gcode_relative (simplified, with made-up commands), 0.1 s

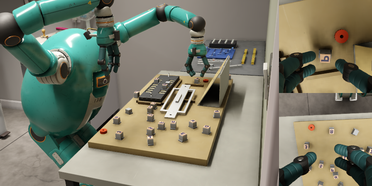R 336 -283 238, 0 0 -100, 0 100 0, 27, tips 0 -23 145, 12 22 147, -12 22 147. L 537 239 74, 1 0 -100, 97 -24 1, 30, tips 0 24 145, 12 -23 146, -12 -23 146. Base. Camera 806 -1202 539, -34 87 -36, 94 35 -6

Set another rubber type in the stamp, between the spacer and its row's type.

T2 G91 G1 X-0.8 Y-0.2 Z-7.4 A0.0 B0.0 C0.0 S20.8
